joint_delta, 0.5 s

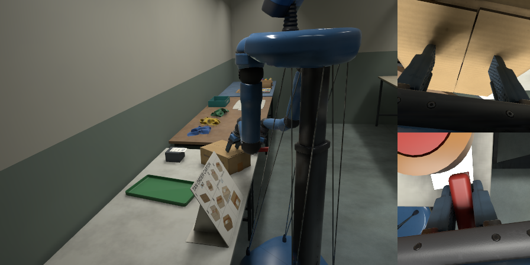R joints 18 12 68 19 -72 111, 526 -290 22, 23 24 -94, 72 -69 0, 26. L joints -38 -1 103 -18 -79 39, 458 1 141, 48 0 -88, -1 100 0, 74. Torso joints 769. Base. Camera -904 1242 850, 77 -56 -30, -60 -80 -7

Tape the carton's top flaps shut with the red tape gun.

R510464677571446372486 L505501484504509499501 B500500500
